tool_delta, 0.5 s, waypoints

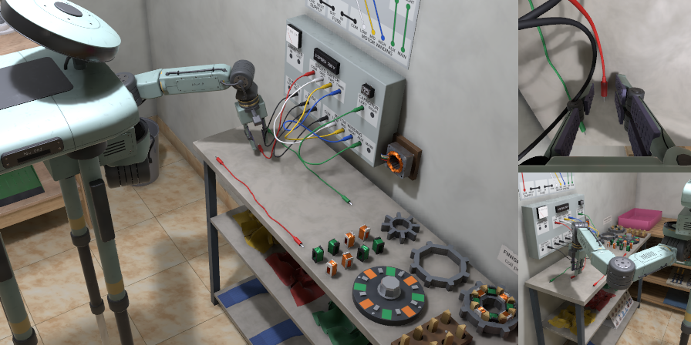R 11 1172 1647, 20 98 5, -94 21 -27, 30. Base. Camera 1223, 1 62 78, 100 -1 0

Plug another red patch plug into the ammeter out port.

R501499531500500499489
